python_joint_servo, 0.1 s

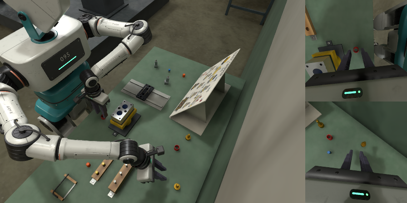R joints 96 21 -113 60 -77 47 7, 699 -122 71, 41 23 -88, 50 -86 0, 28. L joints 101 8 -106 121 -89 72 22, 271 -10 47, 0 -1 -100, -100 0 0, 39. Torso joints 372. Base. Camera 781 -351 882, -31 52 -80, 86 52 1
right.servo_j([1.682, 0.366, -1.979, 1.040, -1.348, 0.824, 0.119])
right.gripper.move(0.028)
left.servo_j([1.757, 0.136, -1.854, 2.112, -1.547, 1.252, 0.379])
left.gripper.move(0.039)
torso.move(0.372)
base.move(0.000, 0.000, 0.000)

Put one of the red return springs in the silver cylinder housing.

left.servo_j([1.753, 0.137, -1.860, 2.111, -1.553, 1.249, 0.378])
